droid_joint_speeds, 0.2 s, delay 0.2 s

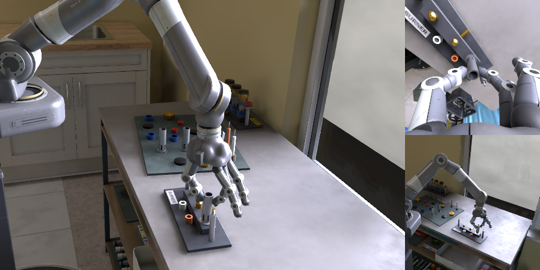R joints 28 49 -40 98 29 53 -41, 372 -496 117, 3 -5 -100, 48 -88 6, 23, tips 0 -24 176, 30 94 177, 0 22 178, -30 95 176. Torso joints 815. Base. Camera -284 -1272 759, 57 71 -42, 80 -60 6

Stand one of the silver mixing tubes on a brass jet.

[0.00, 0.00, 0.00, 0.00, 0.00, 0.00, 0.00, 0.70, 0.000, -0.055, 0.001, 0.000, 0.082, -0.043, 0.000, 0.042, -0.001, 0.000, 0.097, -0.056, 0.000, 0.000, 0.000, 0.00]
